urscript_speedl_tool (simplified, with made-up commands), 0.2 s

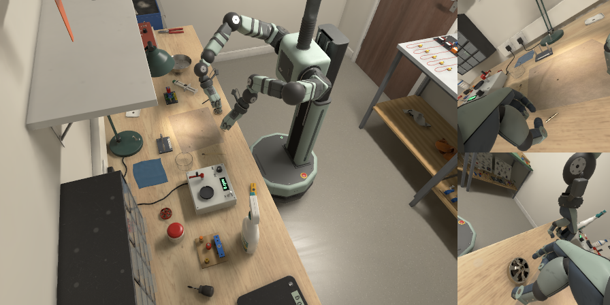R -44 1073 1151, 7 100 5, 53 0 -85, 40, tips 12 3 104, 12 75 106, 5 36 62, -8 34 55. L 8 1075 1011, -19 97 18, 66 -1 75, 6, tips 14 -26 90, 15 -53 91, 5 -37 62, -9 -34 55. Base. Camera 1115, 2 79 62, 100 -2 0

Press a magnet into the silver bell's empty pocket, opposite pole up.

right: speedl(in_tool([-0.013, -0.014, -0.012, -0.13, 0.18, 1.24]), a=5)
right: rq_move(128)
right: set_thumb([0.000, 0.000, 0.000])
right: set_index([0.000, 0.000, 0.000])
right: set_middle([0.000, 0.000, 0.000])
right: set_ring([0.000, 0.000, 0.000])
left: speedl(in_tool([0.002, 0.001, 0.000, 0.00, 0.00, 0.00]), a=5)
left: rq_move(234)
left: set_thumb([0.000, 0.000, 0.000])
left: set_index([0.000, 0.000, 0.000])
left: set_middle([0.000, 0.000, 0.000])
left: set_ring([0.000, 0.000, 0.000])
set_base([0.000, 0.000, 0.00])
